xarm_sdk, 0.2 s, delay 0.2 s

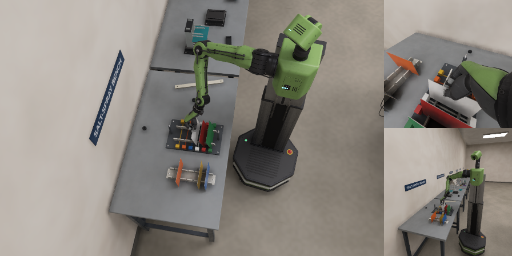R 283 -477 131, 39 32 -86, 26 -94 -23, 0, tips 15 42 124, 21 54 125, 4 54 125, -12 51 122. Base. Camera 1069 -81 1881, -40 -21 -89, -32 95 -8
arm.set_servo_cartesian([283.3, -476.7, 130.5, -164.8, -26.5, 8.7])
arm.set_gripper_position(0)
arm.move_thumb(15.0, 41.8, 124.4)
arm.move_index(20.7, 54.5, 125.4)
arm.move_middle(3.7, 53.9, 124.9)
arm.move_ring(-12.1, 51.1, 122.0)
base.move(0.0, 0.0, 0.0)

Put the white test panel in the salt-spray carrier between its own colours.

arm.set_servo_cartesian([282.0, -469.3, 107.1, -165.2, -27.9, 8.9])
arm.move_thumb(15.7, 53.4, 119.6)
arm.move_index(20.3, 48.3, 123.1)
arm.move_middle(3.8, 52.8, 124.5)
arm.move_ring(-12.6, 49.4, 121.4)
